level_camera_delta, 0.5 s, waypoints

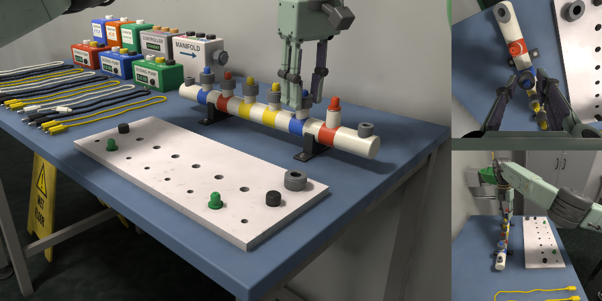R 124 202 636, 0 100 0, -90 0 -43, 36. Base. Camera 1099, -1 43 90, 100 2 0

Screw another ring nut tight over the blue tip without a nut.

R500500500500374500500 B500500500
